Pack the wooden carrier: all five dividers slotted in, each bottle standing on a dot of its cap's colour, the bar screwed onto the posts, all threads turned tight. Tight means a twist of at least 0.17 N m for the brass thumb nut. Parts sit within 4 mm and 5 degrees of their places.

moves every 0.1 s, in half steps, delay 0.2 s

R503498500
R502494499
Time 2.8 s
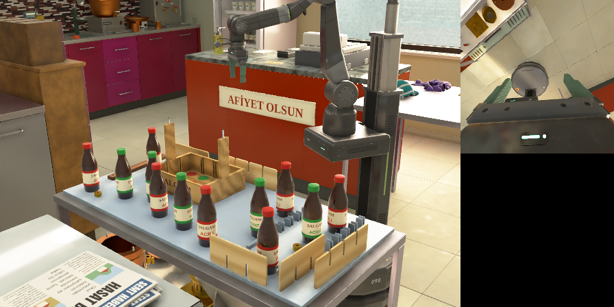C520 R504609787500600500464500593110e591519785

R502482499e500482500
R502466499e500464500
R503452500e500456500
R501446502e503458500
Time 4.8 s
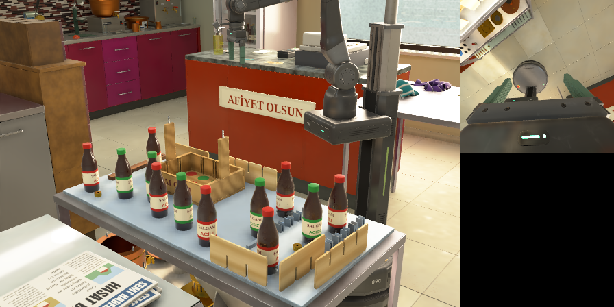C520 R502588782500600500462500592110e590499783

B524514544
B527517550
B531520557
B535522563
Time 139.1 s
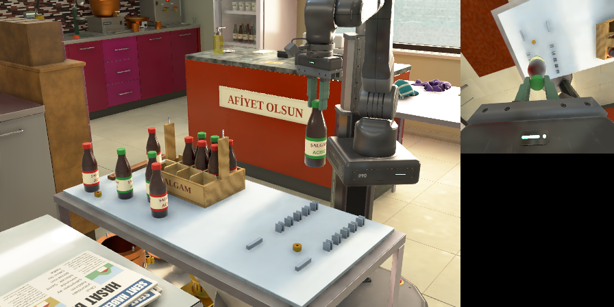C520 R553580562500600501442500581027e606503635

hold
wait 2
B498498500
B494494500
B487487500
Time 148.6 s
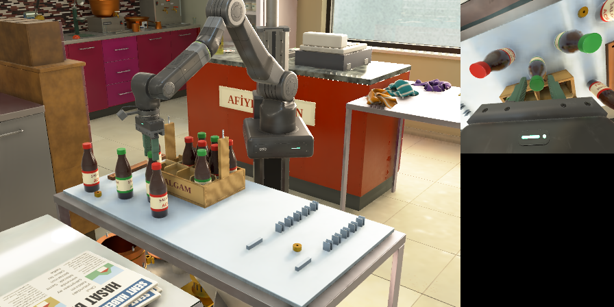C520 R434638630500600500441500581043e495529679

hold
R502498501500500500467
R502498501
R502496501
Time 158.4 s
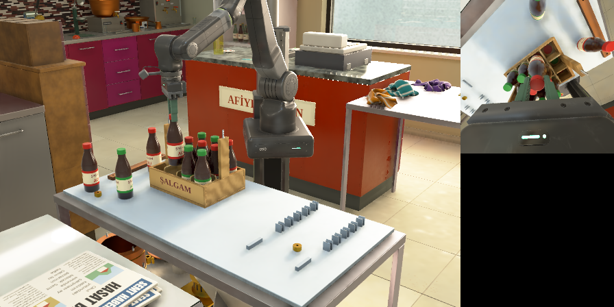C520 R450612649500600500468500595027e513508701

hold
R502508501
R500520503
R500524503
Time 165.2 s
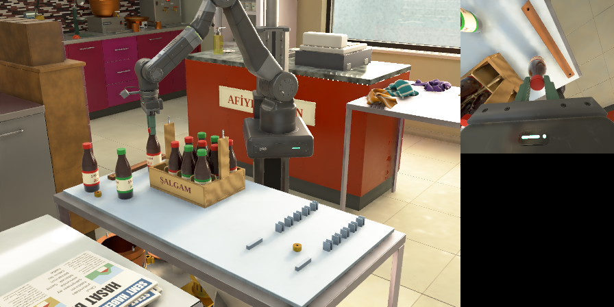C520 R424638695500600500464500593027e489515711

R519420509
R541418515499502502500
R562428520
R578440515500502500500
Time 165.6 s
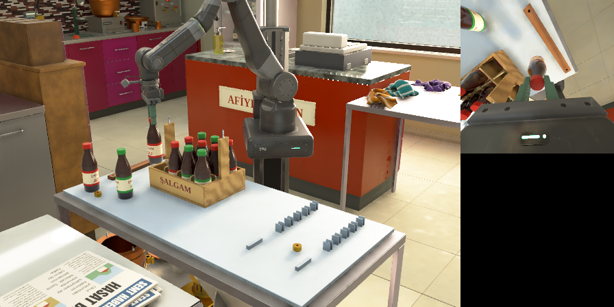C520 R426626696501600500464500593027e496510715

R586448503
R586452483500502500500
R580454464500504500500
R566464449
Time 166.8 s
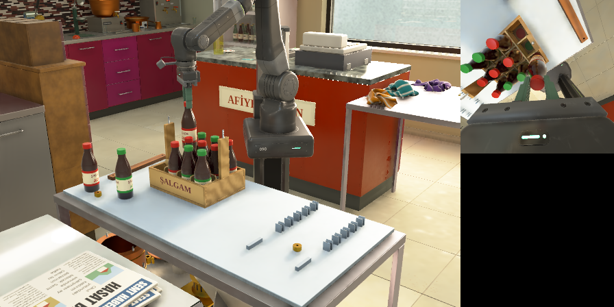C520 R459611683500600500468500595027e525499722

hold
hold
R503508500
R501520498501500498500
R502524501
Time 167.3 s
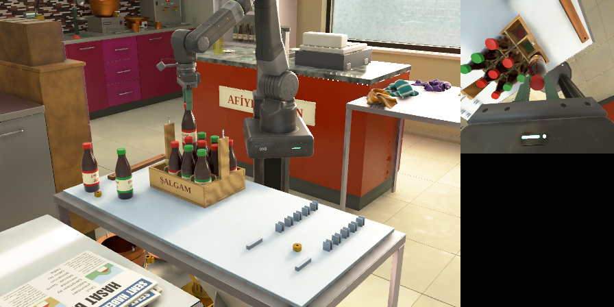C520 R459612683500600500468500595027e524499721

R502526501
R502532501
R503540500
R503548500
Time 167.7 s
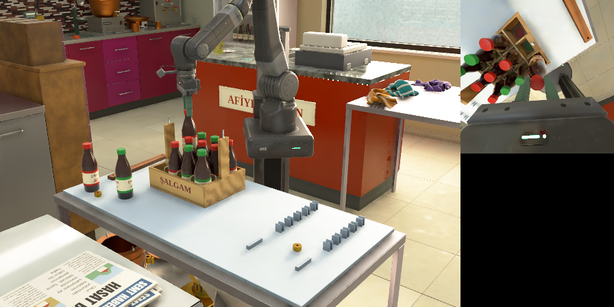C520 R459619683501600501468500595027e521500719

R502552501
R502550501
R503542502
R503530500
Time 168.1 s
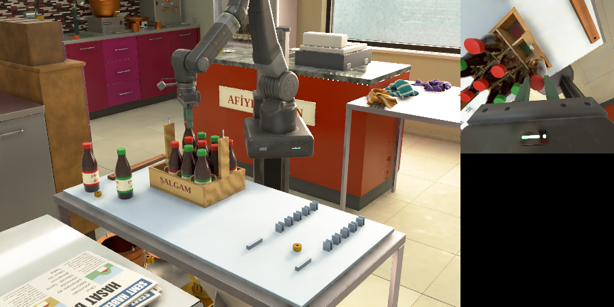C520 R459630683501600501468500595027e516503713

R502520501500500500516
R502508501
hold
hold
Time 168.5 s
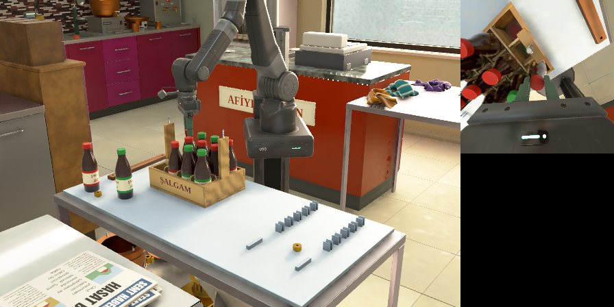C520 R459636683501600500468500595027e511506709

hold
hold
hold
hold
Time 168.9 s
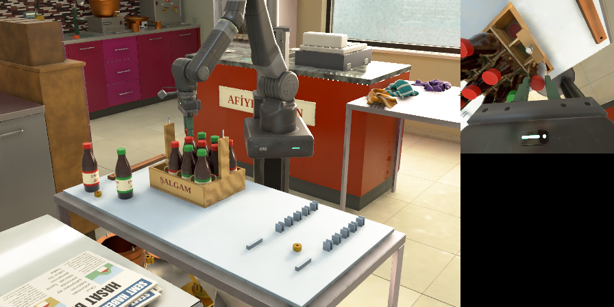C520 R459636683501600500468500595041e511506709

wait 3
R503482500
R501462498
R498436499
R494418495
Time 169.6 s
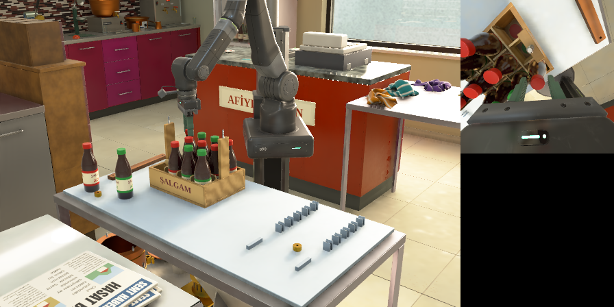C520 R459634682501600501468500595043e512505710

R482414484500502500500
R468420472500504500500
R452440458500508500500
R438460445500508500500
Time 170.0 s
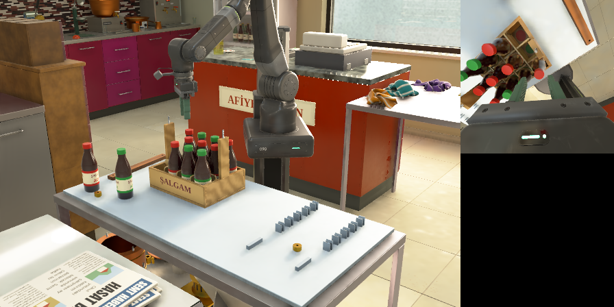C520 R456617680501600500469500595043e519502716

R429486438500508500500
R425502436500510500500
R425514436499510502500
R425518436499510502500
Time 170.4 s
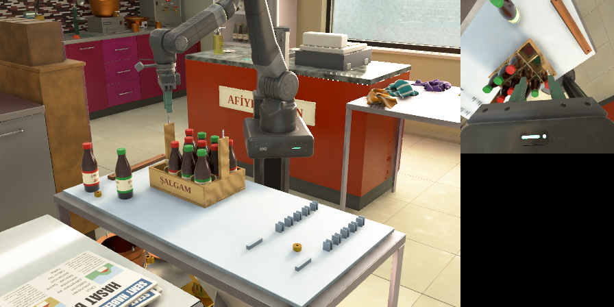C520 R442610668501600501475500597043e512505711

R427518437499510502500
R425520436499508502500
R425522436499508502500
R430526440499510502500
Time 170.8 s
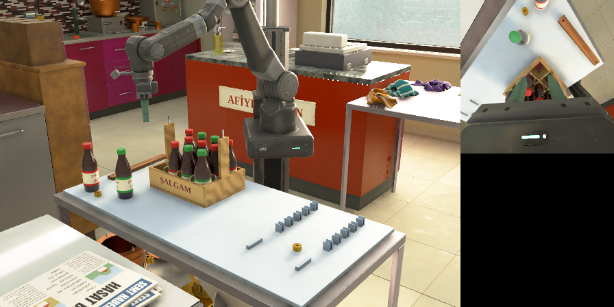C520 R425614653501600500483500598043e498515698

R443536449499508502500
R458548462499504502500
R475548480499504502500
R489538492
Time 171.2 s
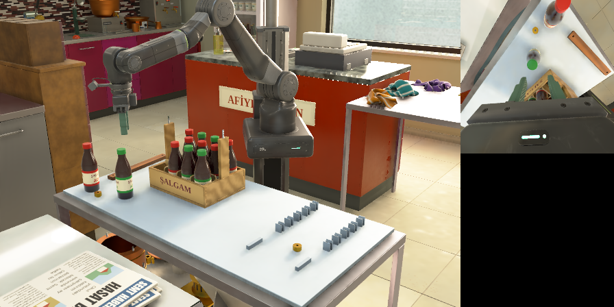C520 R410621641500600500489500599043e486529687

R498518499
hold
hold
hold
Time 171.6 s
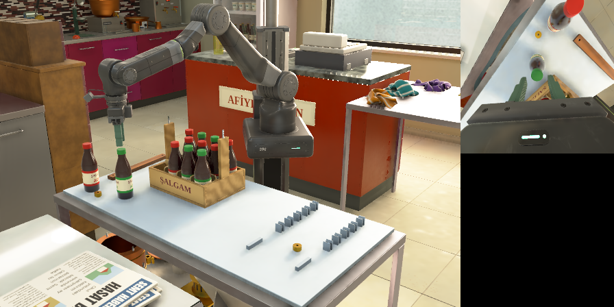C520 R408628639500600500490500600043e482536684

hold
hold
R502498504
hold
R502498504
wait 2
R502508501
R502520501
R502530501
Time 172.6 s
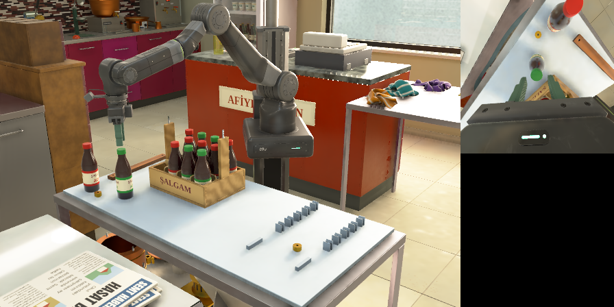C520 R408628639500600500490500600043e482535684

R502532501
R502530501
R502524501
R502512501
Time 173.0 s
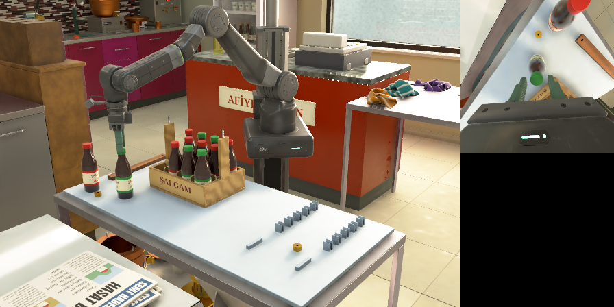C520 R408634639500600500490500599043e480538683

hold
hold
R502496501500500500460
R502498501500500500460
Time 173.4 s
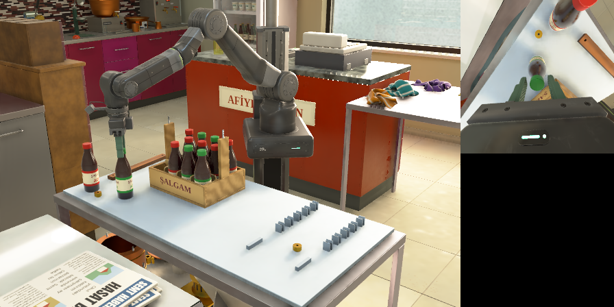C520 R408638639500600500490500599043e480539682

R500498503500498500460
R502498504500498500467
R502494504500500500500
R503480502
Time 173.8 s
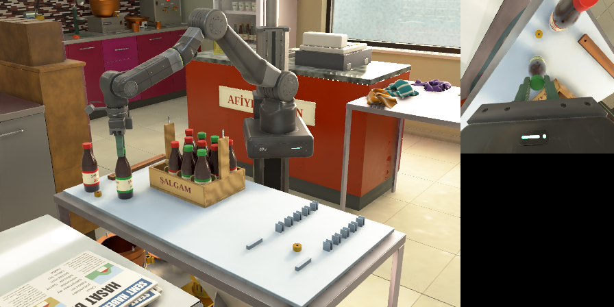C520 R407638639500600500489500599028e480539682

R504460501
R510432500500502500500
R520412502500506500500
R535406506500510500500
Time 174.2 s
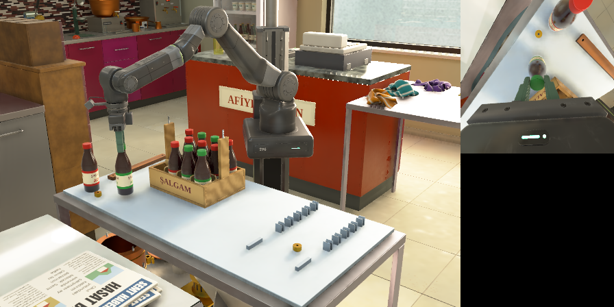C520 R408633639500600500490500599028e481538683

R551408508500512500500
R559410511500516500500
R563412516500518500500
R562414520500518500500
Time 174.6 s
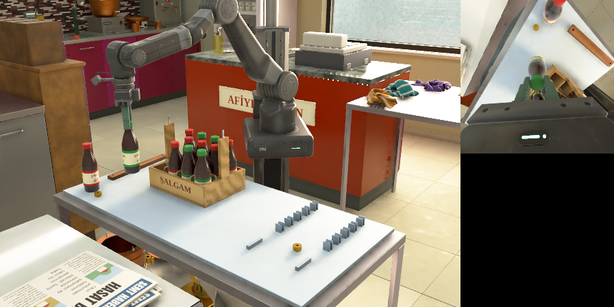C520 R417613640500600500498500600028e489527687

R560414526500518500500
R561418532500518500500
R561424539500520500500
R560442551500524500500
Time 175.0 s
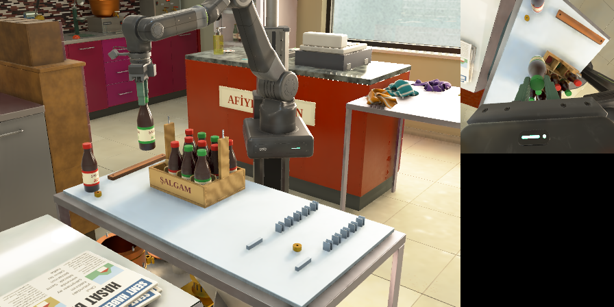C520 R430594644500600500512500599028e501515696

R555464560500524500500
R547496564500522500500
R539528563500520500500
R529560556500518500500
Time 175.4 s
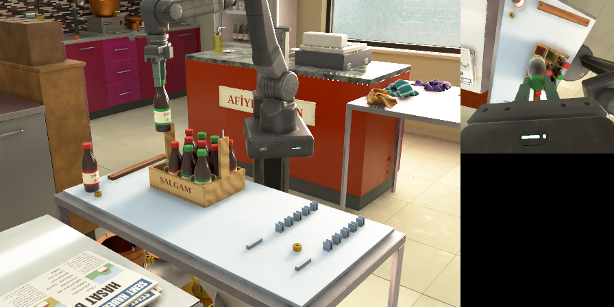C520 R442584655500600500529500596028e514505707

R522580548500514500500
R516586539501510498500
R514582532501508498500
R510564524500506500500
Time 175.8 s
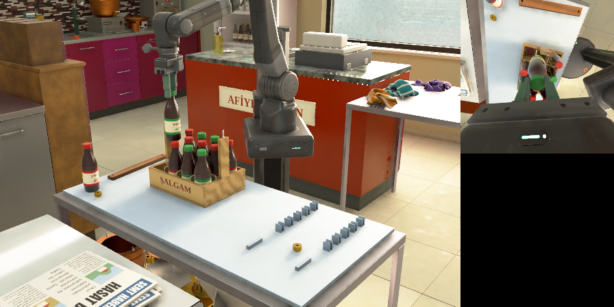C520 R448599667500600500540500592028e518502714

R508542516500504500500
R504518508
R503504502
hold
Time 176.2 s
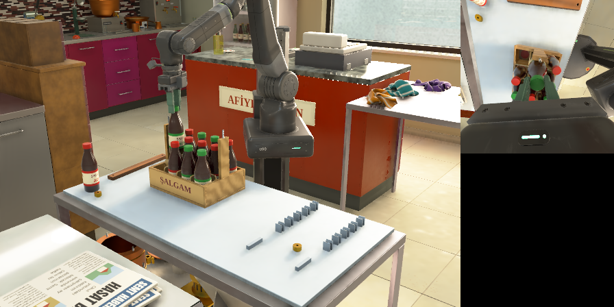C520 R449612671501600500544500590028e516503713

hold
R502508501499500502500
R500518500
R500524500
R502526501
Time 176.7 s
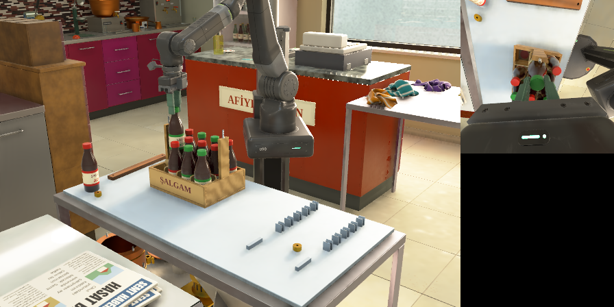C520 R449613671500600500544500590028e515504712

R503532502
R503540500
R503548500
R502554501
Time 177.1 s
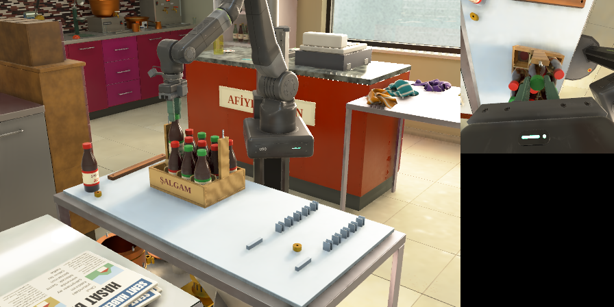C520 R449620671500600500544500590028e512505710

R502550501
R502540501
R503528502
R503520502500500500515
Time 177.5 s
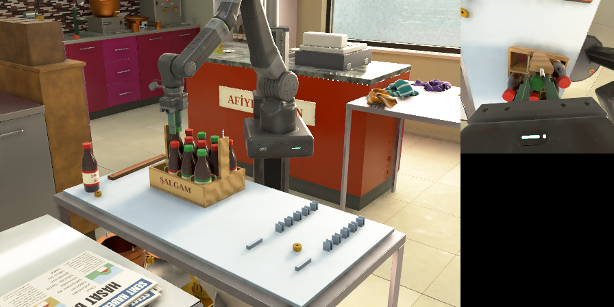C520 R449631671500600500544500590028e507509705

R502510501
hold
hold
hold
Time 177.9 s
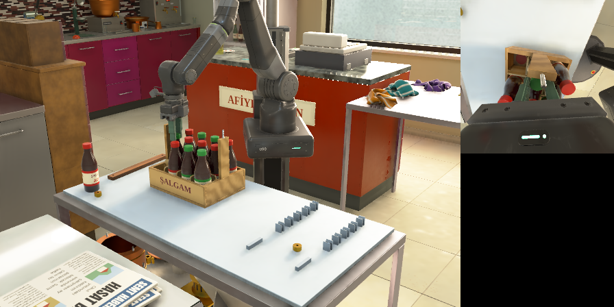C520 R449636671500600500544500590028e505510702

hold
R502480501
R502458501
R499432502
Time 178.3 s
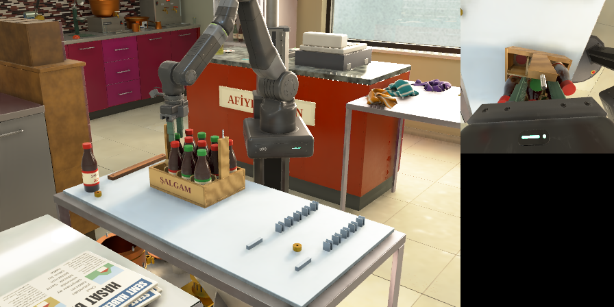C520 R449636671500600500544500590043e505510702

R497414500500498500500
R488404499500496500500
R480408498500492500500
R461430492500486500500
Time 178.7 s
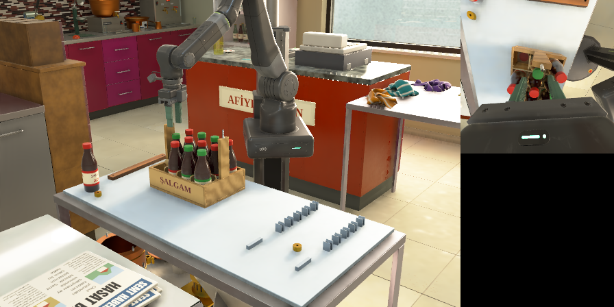C520 R448620671500600500543500590043e511506708

R442456488500482500500
R420484481500476500500
R408506477500470500500
R400518477500466500500
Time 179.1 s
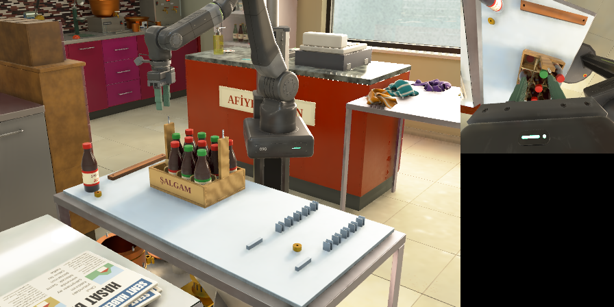C520 R437607669500600499532501595043e511505710

R400518477502466501500
R402518478502468501500
R402520478499468502500
R399520479499468502500
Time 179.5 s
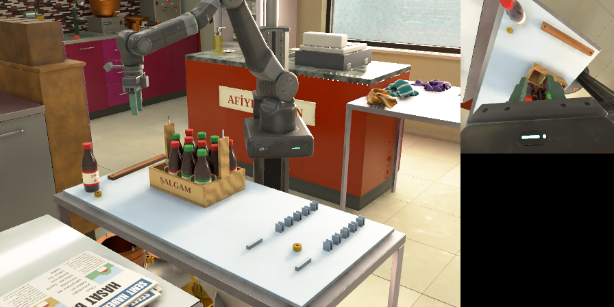C520 R415610663501600501508499600043e494516702

R399518479499468502500
R402520478499468502500
R406522479499470502500
R421536482499474502500
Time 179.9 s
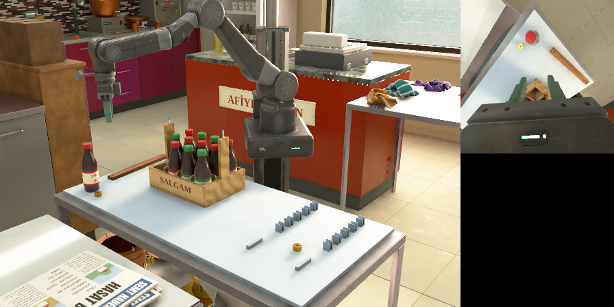C520 R393615658501600500483500599043e477531695

R441548487499480502500
R463548493499488502500
R484538498
R497520500
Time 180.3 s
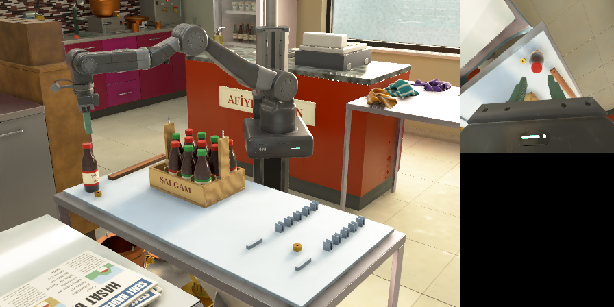C520 R377624655501600500466500594043e463552689

hold
hold
hold
R502508501502498501500
R500520500
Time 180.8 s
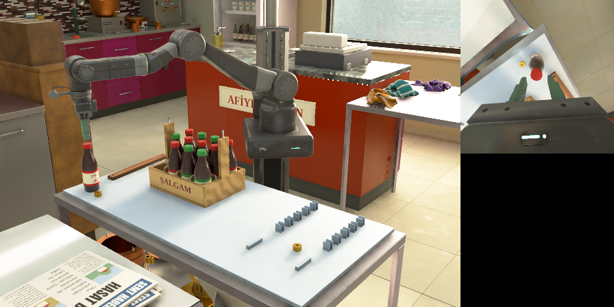C520 R375628654500600500465500594043e461557689

R501530498
R503534500
R502530501
R502524501
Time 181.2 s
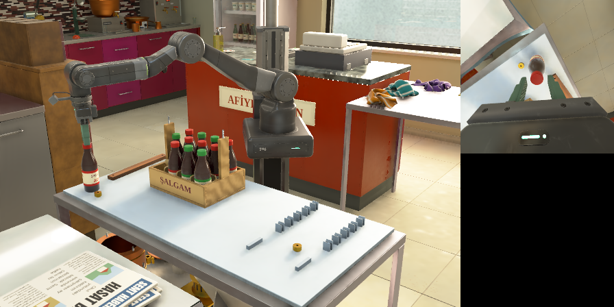C520 R375634654500600500464499593043e461559688

R502512501
R503502502
hold
hold
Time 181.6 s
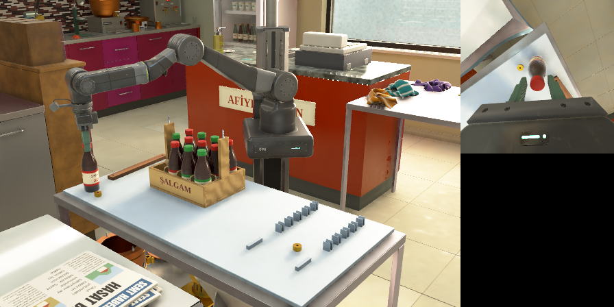C520 R375638654500600500464499593043e460560687

R502498501500500500460
R502498501500500500460
R503498502500500500460
hold
R502498501500500500471
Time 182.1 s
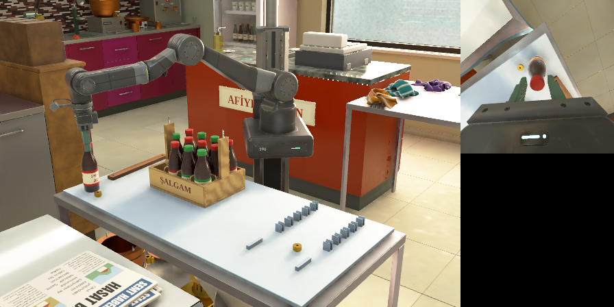C520 R375638654500600500464499593043e460560687

hold
R503494502
R503478502
R503458502
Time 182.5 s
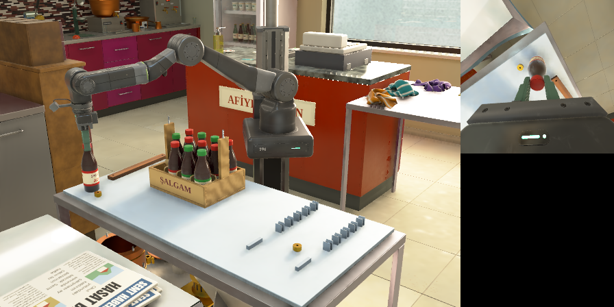C520 R375638654500600501464499593028e460561687

R510432503
R522414504
R547416507
R573434508500502500500
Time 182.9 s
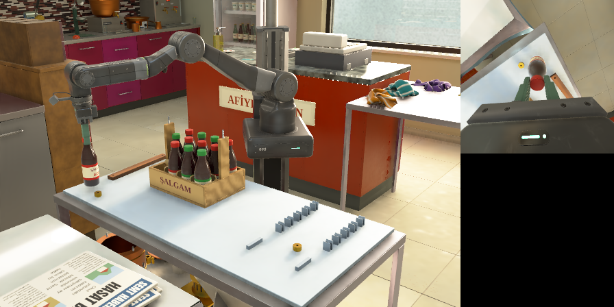C520 R376630654500600501464499593028e461557688

R593450508
R602460510500502500500
R605464512
R606466510498502499500
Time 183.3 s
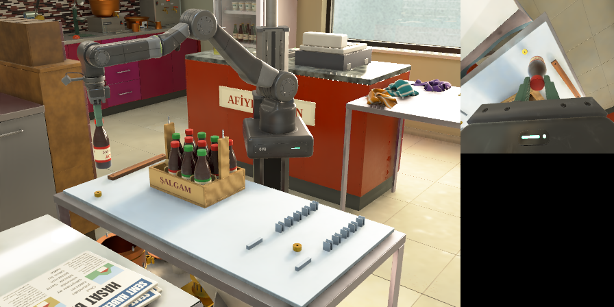C520 R390616655500600501465499594028e473538692

R606466510
R606466510501502498500
R603468511501502498500
R599474510500502500500
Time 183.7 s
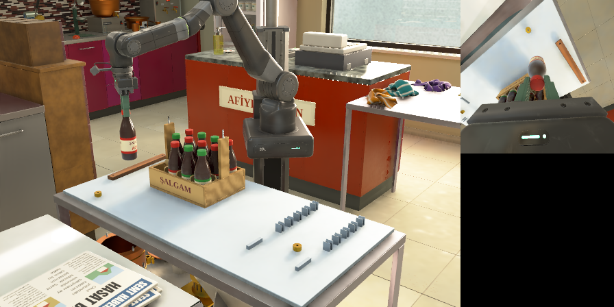C520 R413609657500600500466500594028e491520698

R583496508
R561518507
R535532503500502497500
R519534501
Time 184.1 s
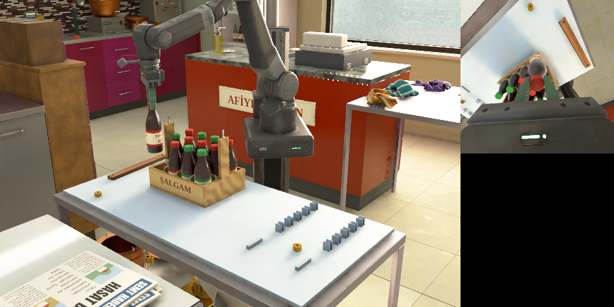C520 R434605659499600500467500595028e506509704

R509522501500500500500
hold
hold
hold
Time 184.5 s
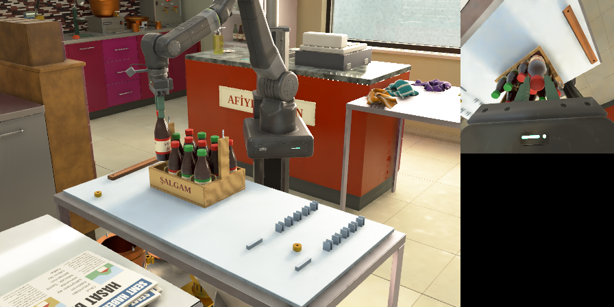C520 R439612659500600500468500595028e507509704

R500508503
R502520501
R502524501
R502524501502500501500
